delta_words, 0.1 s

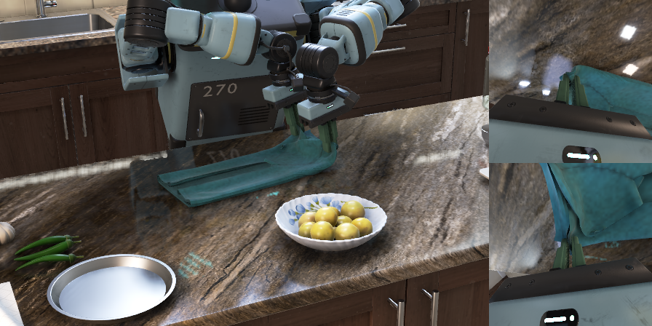R 105 617 1759, 21 98 2, -84 19 -51, 7. L 173 619 1648, 15 98 13, -85 20 -49, 7. Base. Camera 1536, -1 37 93, 100 3 0

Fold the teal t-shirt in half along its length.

R left 6 up 11 near 4 tipaway 2 tipright 4 open 1 L left 5 up 12 near 4 tipaway 2 tipright 4 open 1 B500500500
